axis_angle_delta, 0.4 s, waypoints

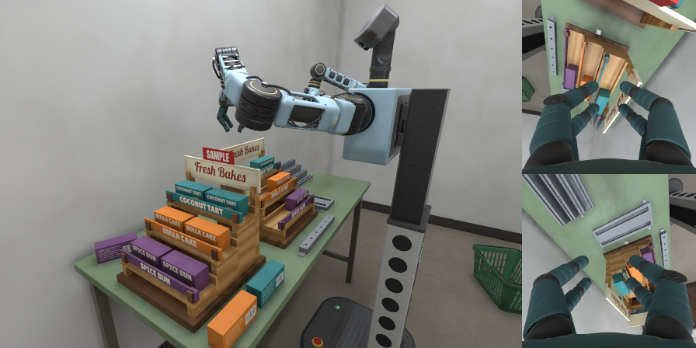R 444 -278 407, 9 23 -97, -93 37 0, 54, tips 18 -35 131, 19 35 131, -19 34 131, -19 -35 131. L 444 279 407, 9 -22 -97, 93 38 0, 28, tips 19 22 131, 19 -22 131, -19 -22 131, -19 22 131. Base. Camera -180 972 532, 56 -77 -31, -80 -59 0

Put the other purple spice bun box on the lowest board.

right position: -0.1 0.0 0.0; gripper: 5.4; thumb: 0.0 0.0 0.0; index: 0.0 0.0 0.0; middle: 0.0 0.0 0.0; ring: 0.0 0.0 0.0
left position: -0.1 0.1 0.0; gripper: 2.7; thumb: 0.0 0.0 0.0; index: 0.0 0.0 0.0; middle: 0.0 0.1 0.0; ring: 0.0 0.0 0.0
base: 4.3 9.7 -4.6
